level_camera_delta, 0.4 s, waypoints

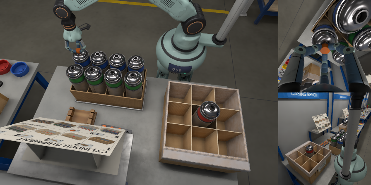R -346 740 674, -5 100 -5, 9 -5 -99, 21, tips 0 -17 145, 16 10 145, -17 9 146. Base. Camera 1083, 0 88 47, 100 0 0

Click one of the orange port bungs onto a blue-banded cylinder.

R502483495500500500516t500490500i507504500m493504500
